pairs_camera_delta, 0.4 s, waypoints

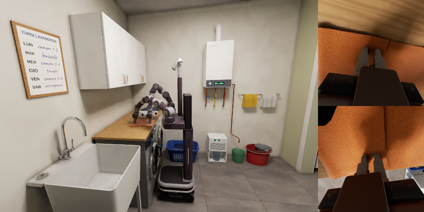R -117 223 1916, 3 98 20, 13 -20 97, 16. L -332 223 1943, -21 94 28, 13 -25 96, 16. Base. Camera 1484, -3 -98 -19

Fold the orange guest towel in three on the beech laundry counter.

R: position x=+0 y=+3 z=-9 rotation rx=-0.1 ry=-1.1 rz=-0.3 | L: position x=+1 y=+2 z=-3 rotation rx=-0.1 ry=+0.0 rz=-0.1 grip=+1 | base forward=+0 left=+0 turn_left=+0.0
